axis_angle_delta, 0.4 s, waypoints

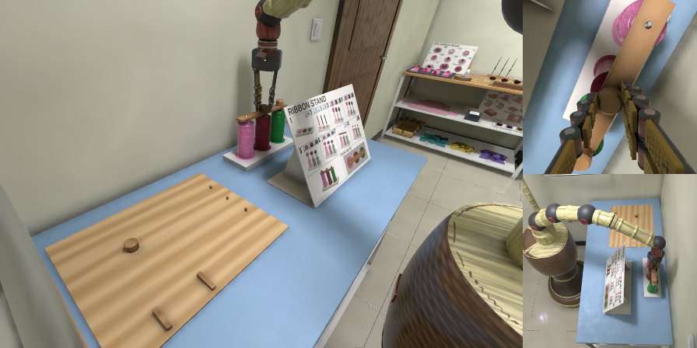R 763 -327 976, -1 0 -100, 93 36 -1, 28. Base. Camera 288 416 1262, 44 -70 -55, -83 -56 5

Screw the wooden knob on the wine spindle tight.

position: 0.0 0.0 0.1; rotation: 0.00 0.00 -1.00 57.6; gripper: 1.8
base: 0.0 0.1 0.0
